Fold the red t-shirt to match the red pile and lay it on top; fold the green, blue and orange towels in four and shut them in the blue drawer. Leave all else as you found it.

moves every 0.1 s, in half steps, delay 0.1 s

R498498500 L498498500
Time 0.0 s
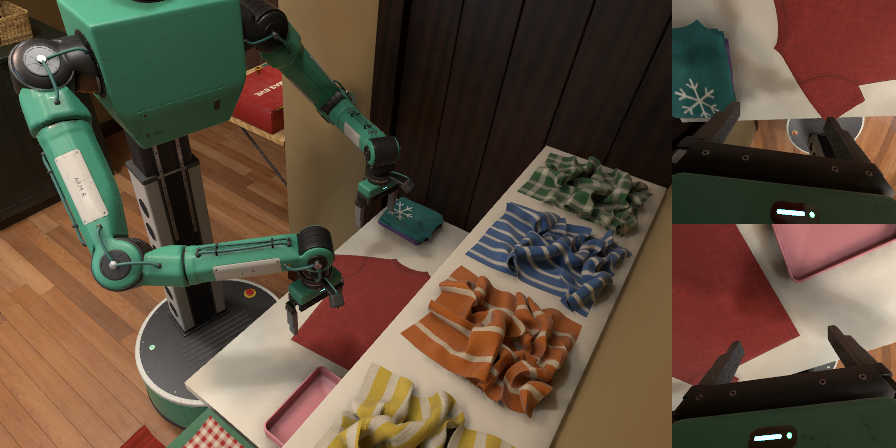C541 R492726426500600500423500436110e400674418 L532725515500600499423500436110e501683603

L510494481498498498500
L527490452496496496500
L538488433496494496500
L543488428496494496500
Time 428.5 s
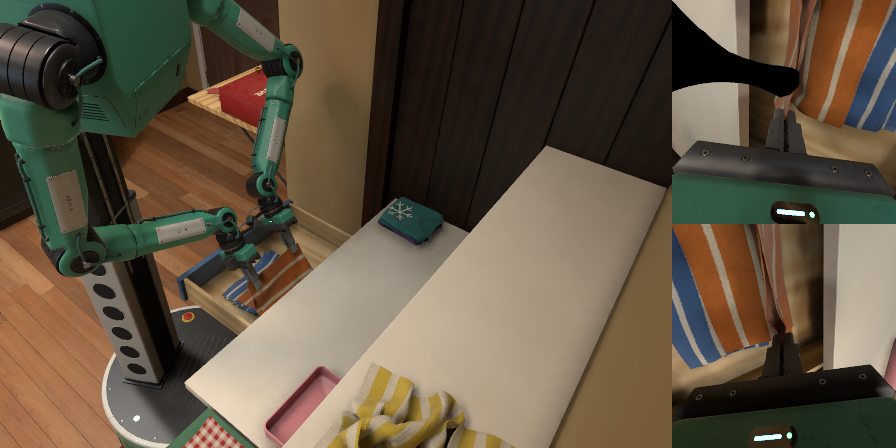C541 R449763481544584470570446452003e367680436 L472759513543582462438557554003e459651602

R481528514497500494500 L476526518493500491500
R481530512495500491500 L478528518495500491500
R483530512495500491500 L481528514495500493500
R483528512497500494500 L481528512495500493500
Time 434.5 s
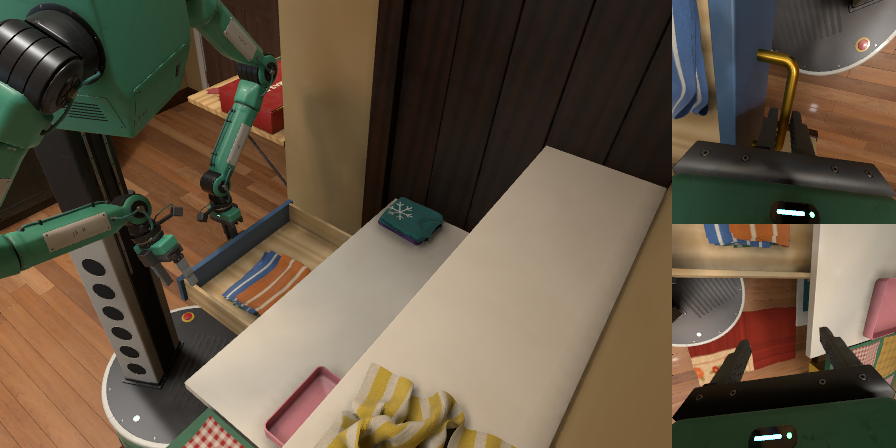C541 R409729454542589479579454460090e331658394 L421780544515598488423520561017e443658606

L517504486500500498500
L526498478498500496500
L535498471496500496500e517502486
L541498466494500495500e522502482
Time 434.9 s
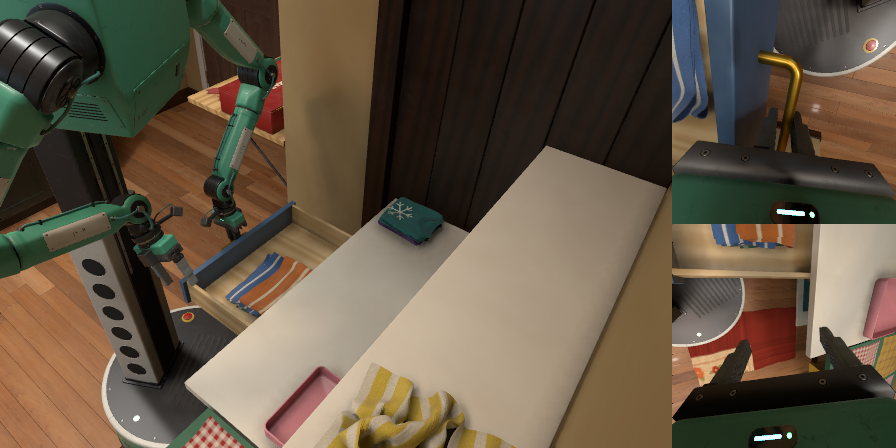C541 R409729454542589479579454460090e331659395 L426781540517598487424522561017e445659604

L546498462495500493500
L550498460497500494500
L552498459497500494500
L554498457495500493500
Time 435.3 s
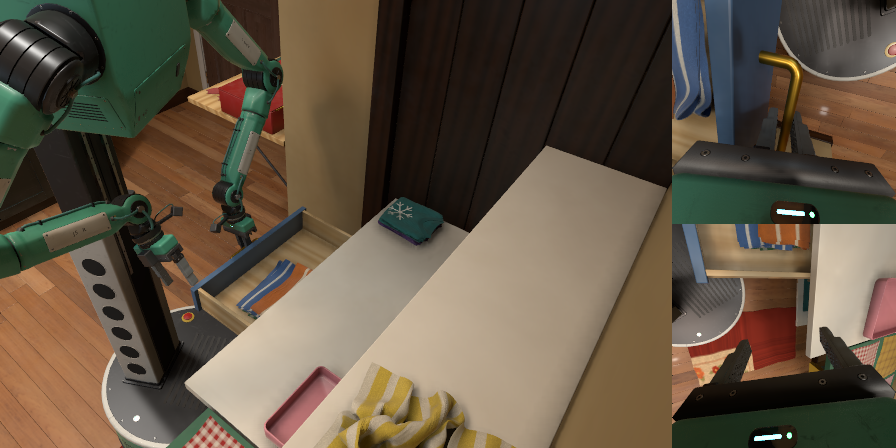C541 R409729454542589479579454460090e331659395 L437781532521596484425527560017e449660600

L556498455493500493500
L559498453495500493500
L559498453495500491500e523502468
L559496451495500491500
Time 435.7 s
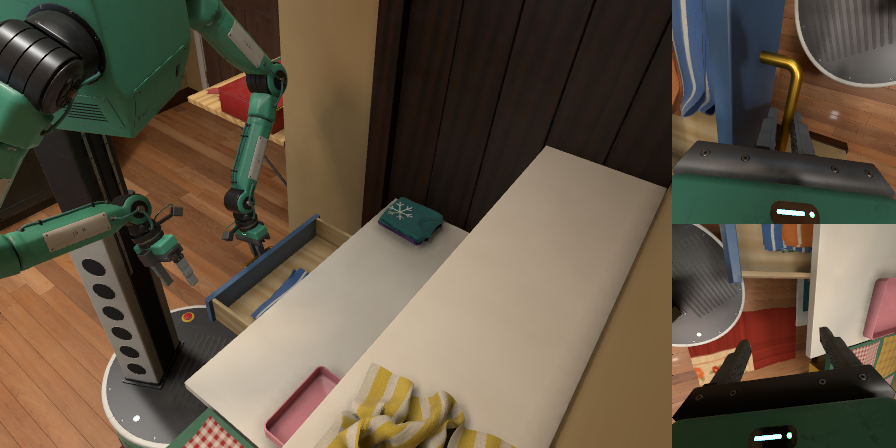C541 R409729454542589479579454460090e331659394 L449781522526594479426534559017e453661594

L557496453495500493500
L554496455495500493500
L552498459495500493500
L548498460495500493500
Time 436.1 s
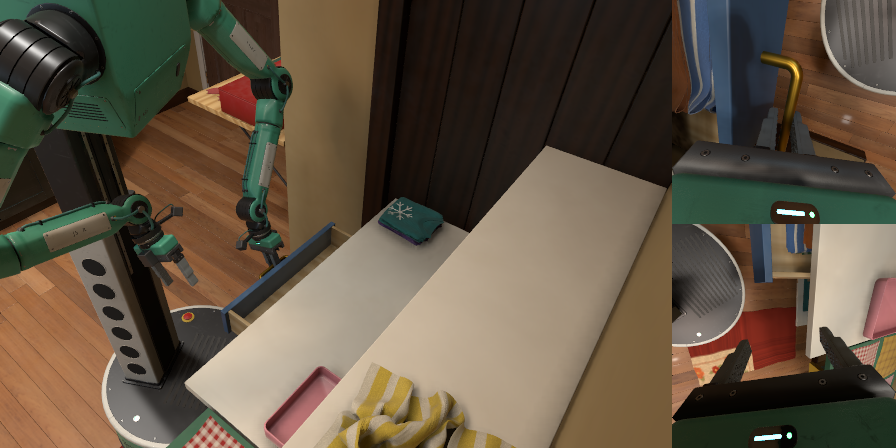C541 R409729454542589479579454460090e331658394 L461781512531592476428539557017e456661587

L548496462495500493500
L548496462497500494500
L546496464497500494500e517502471
L541496468497500494500e515500473
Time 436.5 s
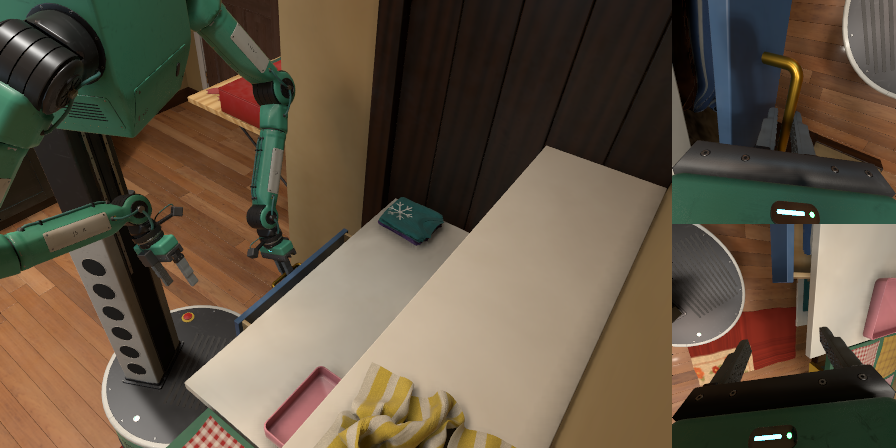C541 R409729454542589479579454460090e331659395 L472781504535590473430544556017e459662581

L535498473496500496500e508500477
L528498477496500496500e506502480
L524498480496500496500
L520498484
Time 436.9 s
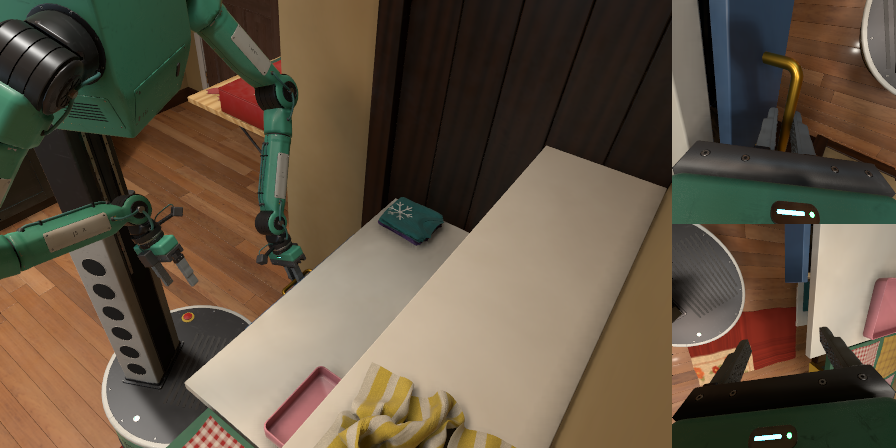C541 R409729454542589480579454460090e331659395 L479781498537588470431548554017e460663577

L517498486498500498500
L515496487
L511496491498500498500
L509498493
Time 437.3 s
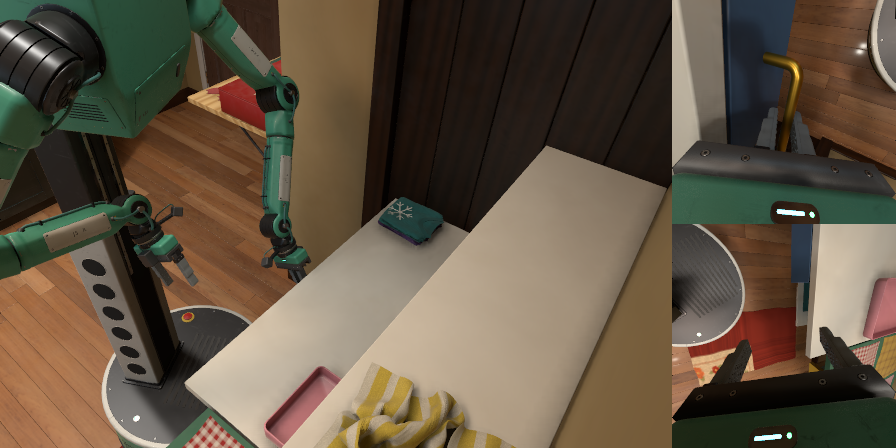C541 R410729454542589480579454460090e331659395 L482780495538587469431549554017e461663574

L507498495500502498500
hold
hold
hold
L498494500500500498507
